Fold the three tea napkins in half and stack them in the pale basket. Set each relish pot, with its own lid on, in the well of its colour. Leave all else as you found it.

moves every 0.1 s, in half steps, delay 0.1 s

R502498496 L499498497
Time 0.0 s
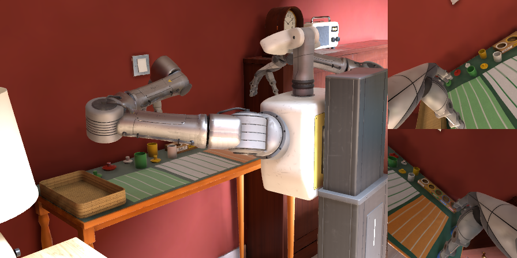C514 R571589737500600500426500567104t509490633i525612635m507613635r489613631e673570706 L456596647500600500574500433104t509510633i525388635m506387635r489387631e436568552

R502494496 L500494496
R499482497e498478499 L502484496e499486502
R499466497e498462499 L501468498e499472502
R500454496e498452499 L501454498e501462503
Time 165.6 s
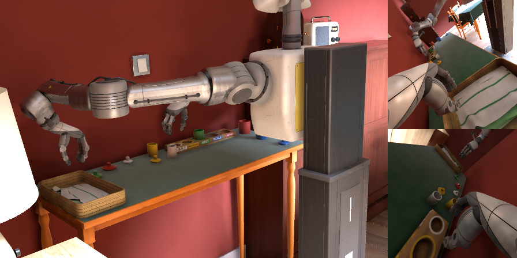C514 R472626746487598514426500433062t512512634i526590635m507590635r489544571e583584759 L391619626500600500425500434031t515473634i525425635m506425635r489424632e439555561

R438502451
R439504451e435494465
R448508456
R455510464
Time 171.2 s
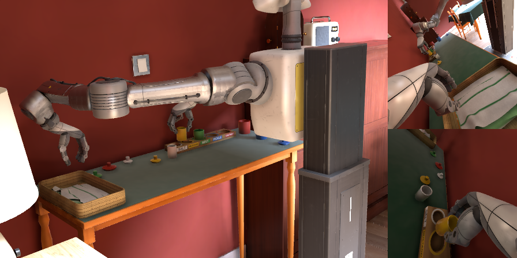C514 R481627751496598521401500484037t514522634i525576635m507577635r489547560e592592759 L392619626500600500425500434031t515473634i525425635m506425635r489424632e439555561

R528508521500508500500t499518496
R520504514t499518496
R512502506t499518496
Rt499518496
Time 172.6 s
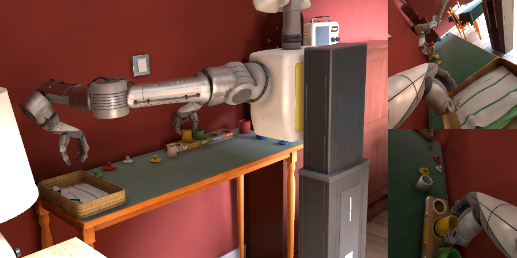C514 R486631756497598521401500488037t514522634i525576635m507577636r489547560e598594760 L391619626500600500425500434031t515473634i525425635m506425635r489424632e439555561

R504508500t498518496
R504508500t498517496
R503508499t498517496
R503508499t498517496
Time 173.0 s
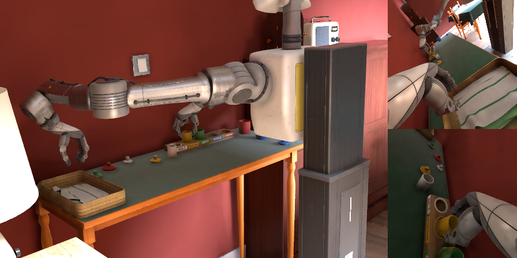C514 R486634756497598521401500488037t514522634i525576635m507577636r489547560e599595759 L391619626500600500425500434031t515473634i525425635m506425635r489424632e439555561

R502508501t498517496
R502508501t498517496
R503506499t498517496
Rt498518496
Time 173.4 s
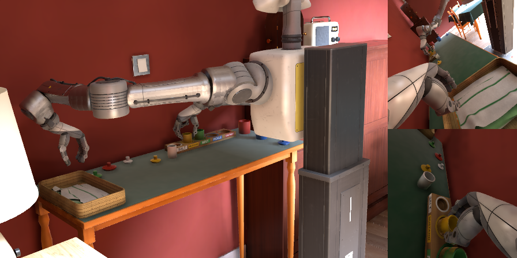C514 R486636756497598521401500488037t514522634i525575635m507576636r489547560e599597759 L391619626500600500425500434031t515473634i525425635m506425635r489424632e439555561

R503498499t498518496
Rt498518496
Rt497518496
Rt497518496
Rt497518496
Rt497518496
Rt497516497i500493499m500492498
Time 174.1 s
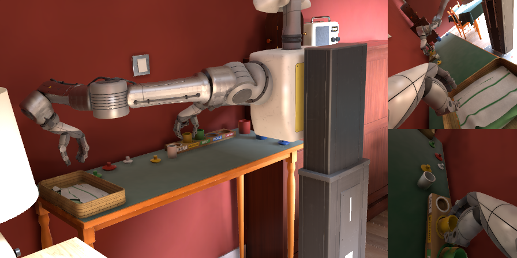C514 R486636756497598521401500488038t514522634i526575635m507576636r489547560e599597759 L392619626500600500425500434031t515473634i525425635m506425635r489424632e439555562

Rt499507499i500497500m500496499
Rt500499500i499500500m500500501
Ri499501500m500501500
hold
Rt500499500i500501500m500501500
Ri500502500m500502500
Rt499495500i500507500m500507500r500499502
Rt499493500i500509500m500509499r500498505
Rt499495500r500499506
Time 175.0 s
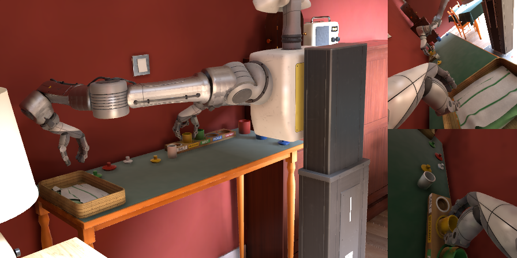C514 R486636756497598521401500488048t513517634i525581636m507582636r489546561e599597759 L392619626500600500425500434031t515473634i525425635m506425635r489424632e439555562

Rt500499500m500503500r500499506
Rr500499505
Rr500498504
Rr500499503
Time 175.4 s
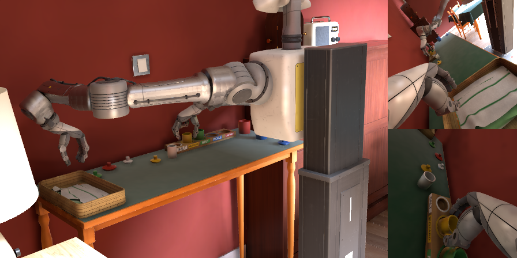C514 R486636756497598521401500488056t513515634i525586636m507587636r489544569e599597759 L392619626500600500425500434031t515473634i525425635m506425635r489424632e439555562

hold
Rr500500501
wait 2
R503490499
R503478499
R499466493
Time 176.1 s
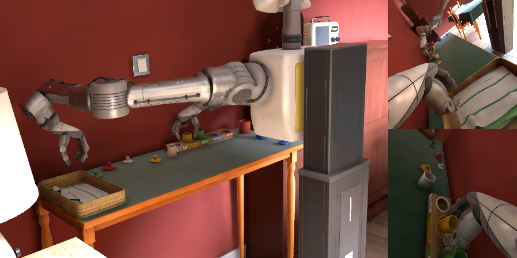C514 R486635756497598521401500488056t513515634i525586636m507587636r489544571e599596759 L391619626500600500425500434031t515473634i525425635m506425635r489424632e439555561

R493460483t500499500i500501500
R486468466
R478482451
R476494441498500499500
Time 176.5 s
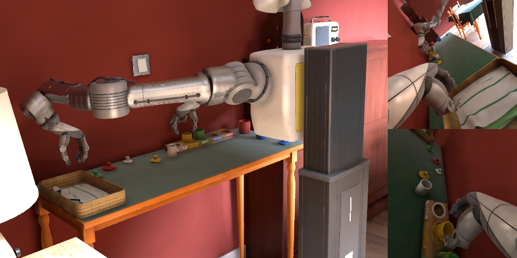C514 R484628752497598521401499488057t513514634i525587636m507587636r489544571e596594760 L392619626500600500425500434031t515473634i525425635m506425635r489424632e439555561

R477498439496500498500
R478500437496500500500m500501500
R476502436496500500500
R474504436
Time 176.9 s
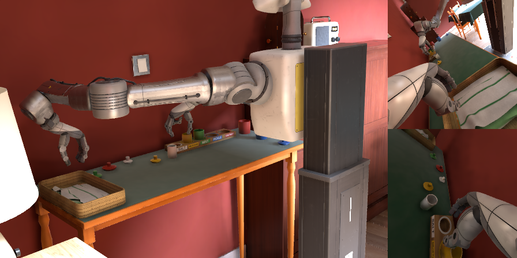C514 R478628739498598519401500488057t513514634i525587635m507587636r489544571e588596756 L391619626500600500425500434031t515473634i525425635m506425635r489424632e439555562

R473504437498500499500
R479506444
R483510453
R488510467
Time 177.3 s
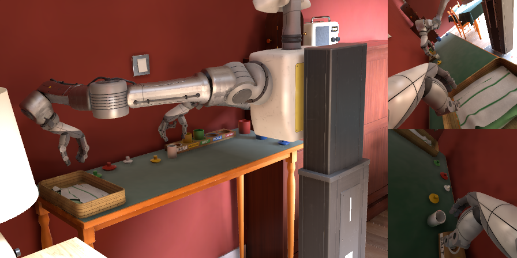C514 R473629726499598518401501488057t513514634i525587635m507588636r489544571e579599751 L391619626500600500425500434031t515473634i525425635m506425635r489424632e439555561

R490508475
R496504485
R501500494
hold
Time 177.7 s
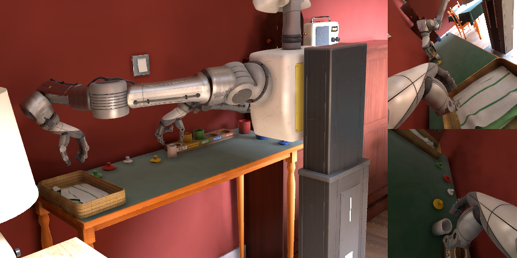C514 R470631720499598518401501488057t513514634i525587635m507588636r489544571e576601748 L391619626500600500425500434031t515473634i525425635m506425635r489424632e439555561

hold
R503508499
R503516499
R502520501499500502500
R504520502
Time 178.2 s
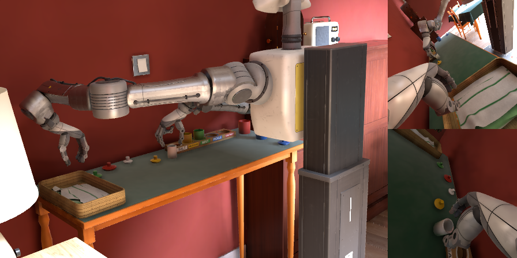C514 R470633720498598517401501488057t513514634i525587635m507588636r489544571e576602747 L391619626500600500425500434031t515473634i525425635m506425635r489424632e439555561

R504520502
R502520501
hold
R503502499
